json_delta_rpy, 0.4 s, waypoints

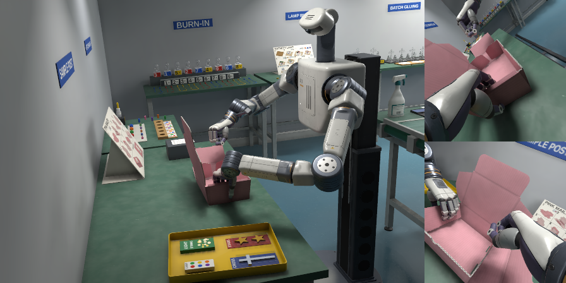R 494 -111 944, 23 36 -91, 89 30 34, 0, tips 35 65 102, 20 42 63, 5 40 64, -10 38 59, -22 37 55. L 507 122 844, 1 -20 -98, -4 98 -20, 37, tips 15 -21 124, 21 -72 126, 4 -73 125, -13 -73 121, -28 -75 109. Base. Camera 815 1592 1544, -16 -94 -31, -98 19 -7

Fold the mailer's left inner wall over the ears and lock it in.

{"right": {"position": {"x": -10.1, "y": 1.8, "z": -5.0}, "rotation": {"roll": 9.9, "pitch": 11.7, "yaw": -8.4}, "thumb": {"thumb_x": 0.1, "thumb_y": 0.2, "thumb_z": 0.0}, "index": {"index_x": 0.0, "index_y": -0.1, "index_z": 0.0}, "middle": {"middle_x": 0.1, "middle_y": 0.3, "middle_z": 0.7}, "ring": {"ring_x": -0.2, "ring_y": -0.7, "ring_z": 0.0}, "little": {"little_x": 0.3, "little_y": 0.3, "little_z": 0.3}}, "left": {"position": {"x": -0.3, "y": 0.5, "z": 0.0}, "grip": 0.37, "thumb": {"thumb_x": 0.2, "thumb_y": -0.3, "thumb_z": 0.0}, "index": {"index_x": -1.0, "index_y": 1.0, "index_z": -1.0}, "middle": {"middle_x": 0.0, "middle_y": 0.0, "middle_z": -0.1}, "ring": {"ring_x": 0.0, "ring_y": 0.5, "ring_z": 0.0}, "little": {"little_x": 0.0, "little_y": -0.2, "little_z": 0.0}}}
